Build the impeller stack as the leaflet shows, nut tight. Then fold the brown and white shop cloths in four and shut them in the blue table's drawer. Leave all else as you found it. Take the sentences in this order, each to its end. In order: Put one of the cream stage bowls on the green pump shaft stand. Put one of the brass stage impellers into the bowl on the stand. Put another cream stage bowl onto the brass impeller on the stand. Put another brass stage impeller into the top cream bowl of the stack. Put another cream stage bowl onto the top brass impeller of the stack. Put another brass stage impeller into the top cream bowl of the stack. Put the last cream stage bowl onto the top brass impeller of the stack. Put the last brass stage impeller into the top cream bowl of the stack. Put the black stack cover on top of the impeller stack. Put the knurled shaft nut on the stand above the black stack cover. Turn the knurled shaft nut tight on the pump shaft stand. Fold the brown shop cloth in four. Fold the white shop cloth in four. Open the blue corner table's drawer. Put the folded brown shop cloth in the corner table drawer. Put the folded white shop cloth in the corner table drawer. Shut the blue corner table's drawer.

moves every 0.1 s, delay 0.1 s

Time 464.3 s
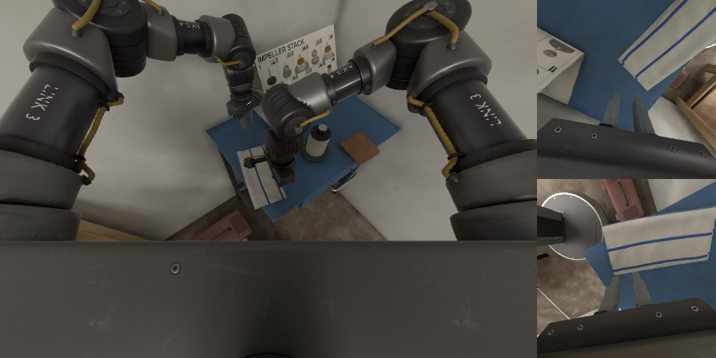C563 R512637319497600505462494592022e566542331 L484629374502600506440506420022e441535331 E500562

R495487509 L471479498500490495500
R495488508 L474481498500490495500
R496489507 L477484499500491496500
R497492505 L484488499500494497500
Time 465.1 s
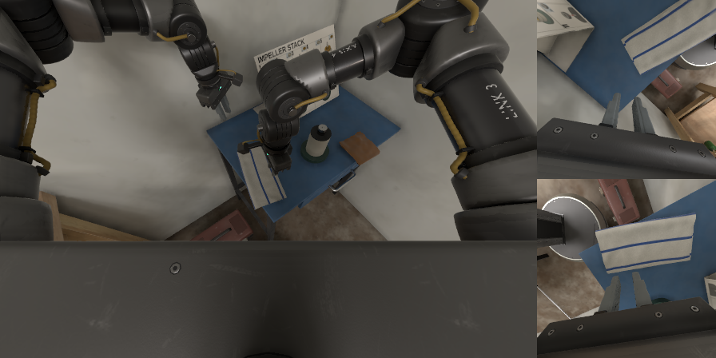C562 R509630324497600505462494592022e565536330 L467617374511599508459512410022e418528327 E500562

R500500500
hold
R499501501500500500528 L498499498
R498503503 L496498496500499499500
R495506506499501499500 L491495492500497498500
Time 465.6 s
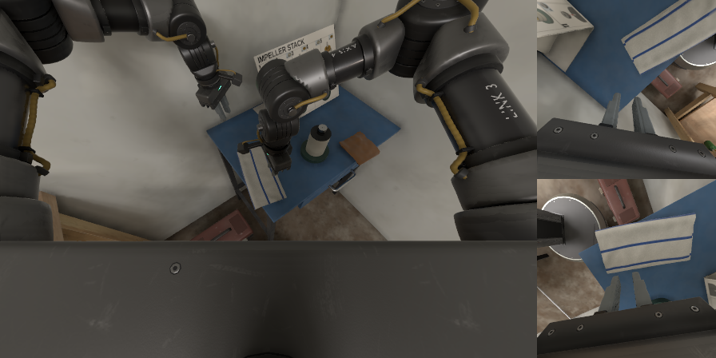C563 R509630324497600505462494592022e565536330 L467617373511599508459512410022e418528327 E500562

R491510510499502499500 L484493486501495498500
R488514514499502499500 L477490480501494498500
R486517517499502499500 L473489476501493497500
R485518518499502499500 L472487474500492496500
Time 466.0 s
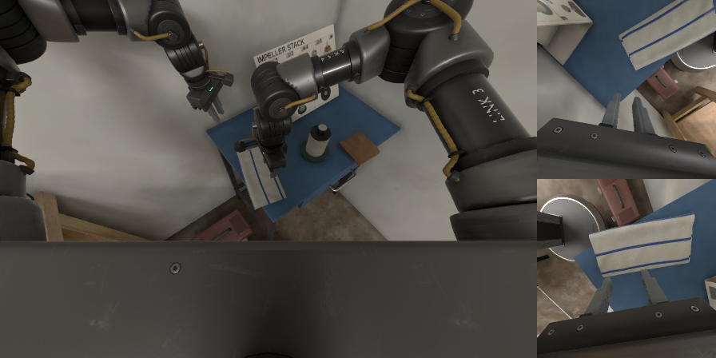C563 R506634328498600504463496593050e561539330 L461614368513599509465514407022e408526323 E500562

R486520517499502500500 L472487473500491496500
R488521515499502500500 L472487471500491497500e460493475
R490521512 L473488470500492497500e462493473
R492521510500501499500 L475488469499493497500
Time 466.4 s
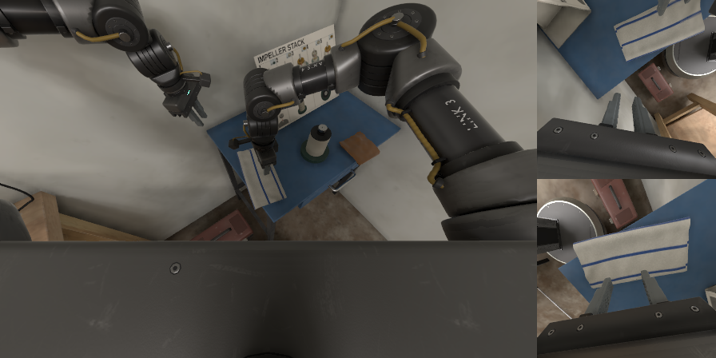C563 R500642335499600501466498594050e555546330 L450609358517598512477516404022e391524315 E500562

R494522507 L476489469499493497500
R495522505500501500500 L478490469499494498500
R497523503 L480491471499494498500
R499522502 L484492474499495498500
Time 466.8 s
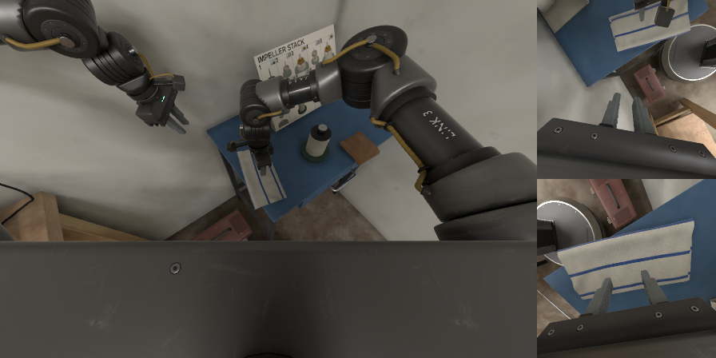C562 R498650338500600501467499594050e550552329 L440605346519597514487517402022e377523304 E500562

R500520501500500500500 L487494477500496498500
R500515501 L491496482
R500511500 L494497488
R500506500 L497498494499499500500
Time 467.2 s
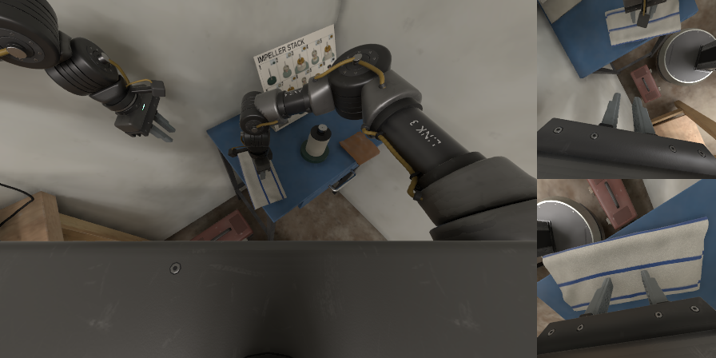C562 R497658339500600500467500595050e548558329 L434602336521597515493517402022e369524295 E500562

hold
hold
hold
L500500499
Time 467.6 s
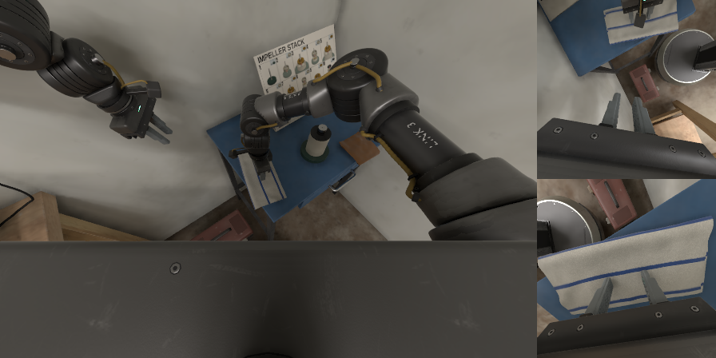C563 R497660339500600501467499595050e548559328 L434602335521597515494516402022e368524294 E500562

R500500500
R500501500
R500503500
R500504500
R500504500
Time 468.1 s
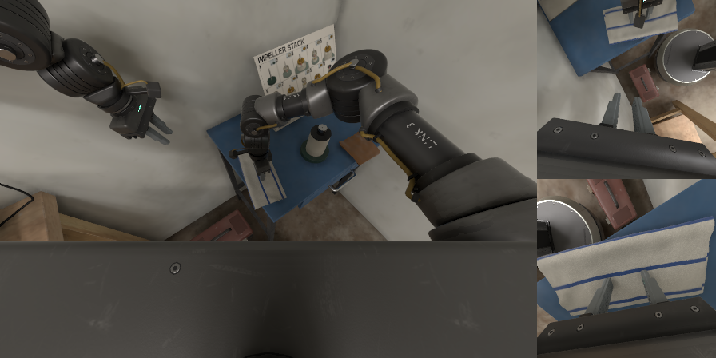C562 R497661339500600501467499595050e548559328 L434602335521597514494516402022e368524294 E500562

R500503500
R501503500
hold
hold
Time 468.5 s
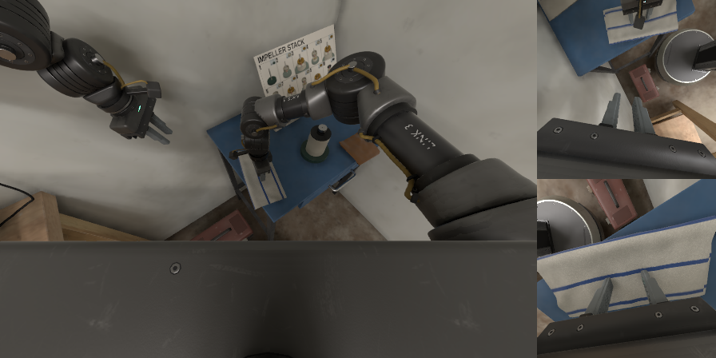C562 R497661339500600501467499595050e548560328 L434602335521597515494516402022e368524294 E500562

hold
R500503500500500500493
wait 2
R501503500500500500493
hold
